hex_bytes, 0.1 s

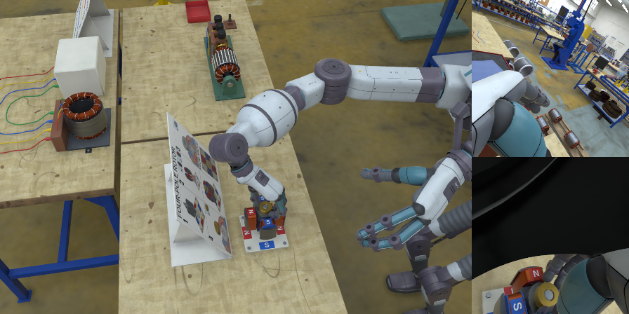R 91 1111 753, 1 100 1, 85 0 -52, 37, tips 21 28 153, 33 86 154, 9 86 154. L 249 690 473, -83 52 19, 21 -3 98, 119, tips 21 14 152, 30 -130 154, 6 -130 154. Base. Camera 1267, 0 76 65, 100 0 0

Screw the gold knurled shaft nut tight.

8088088007FD8069BBDA480C84F7F07F27E67FE8007E07F3800800800800800800000800800800800800800800800800800800800
